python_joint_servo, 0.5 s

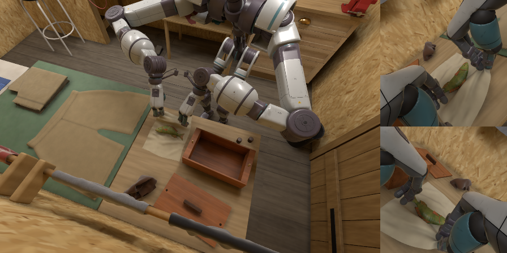R joints 97 52 -78 128 -132 67 -132, 623 -75 871, 0 0 -100, 86 51 0, 0, tips 20 49 154, 31 62 155, 6 62 154. L joints 101 43 -88 136 36 -97 95, 562 58 862, -1 0 -100, -100 -9 1, 39, tips 21 -27 153, 30 -88 155, 6 -86 154. Torso joints 397. Camera 974 356 1690, -40 -27 -88, -59 81 2
right.servo_j([1.688, 0.908, -1.361, 2.233, -2.306, 1.165, -2.307])
right.gripper.move(0.000)
right.move_thumb(0.020, 0.049, 0.154)
right.move_index(0.031, 0.062, 0.155)
right.move_middle(0.006, 0.062, 0.154)
left.servo_j([1.766, 0.748, -1.535, 2.381, 0.631, -1.693, 1.660])
left.gripper.move(0.039)
left.move_thumb(0.021, -0.027, 0.153)
left.move_index(0.030, -0.088, 0.155)
left.move_middle(0.006, -0.086, 0.154)
torso.move(0.397)

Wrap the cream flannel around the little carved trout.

right.servo_j([1.688, 0.908, -1.361, 2.233, -2.307, 1.166, -2.306])
right.move_thumb(0.024, 0.080, 0.140)
right.move_index(0.029, 0.041, 0.145)
right.move_middle(0.007, 0.054, 0.149)
left.servo_j([1.737, 0.730, -1.555, 2.373, 0.590, -1.694, 1.675])
left.gripper.move(0.040)
left.move_thumb(0.022, -0.027, 0.153)
left.move_index(0.029, -0.088, 0.155)
left.move_middle(0.006, -0.088, 0.155)
